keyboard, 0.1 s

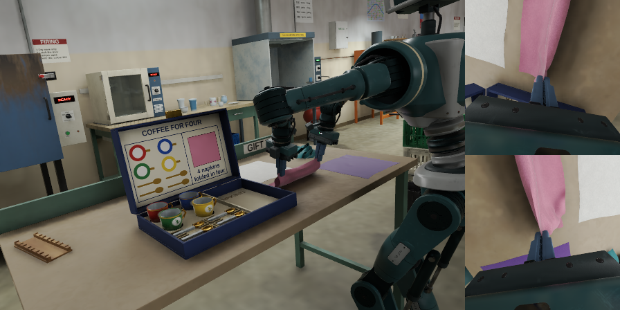R 315 375 1332, -23 97 8, -63 -21 75, 2. L 143 375 1187, -4 97 24, 63 21 -74, 2. Base. Camera 449, -2 24 97, 100 10 0

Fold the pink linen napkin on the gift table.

R> d4 f3 s5 i1 z3 L> d4 f4 s4 j1 x2
